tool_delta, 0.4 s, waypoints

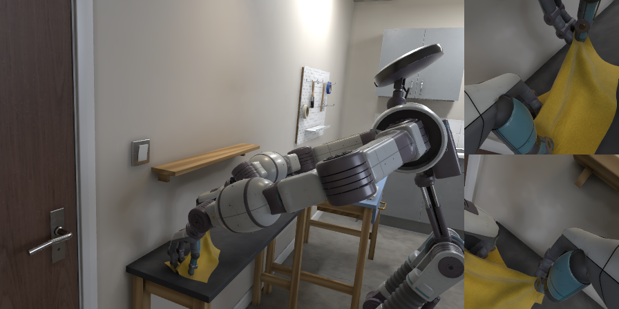R -69 526 1264, -10 99 3, -95 -11 30, 0, tips 22 51 152, 29 68 154, 6 65 152. L -126 616 1112, 0 100 0, 73 0 -69, 35, tips 21 -26 154, 30 -80 155, 6 -83 154. Base. Camera 1437, 1 19 98, 100 -6 0

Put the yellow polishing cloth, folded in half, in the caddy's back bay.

R500501501500500500501t503524490i499482492m501496498 L500499503501500500491t500498500i500509500m500507500 B500500500
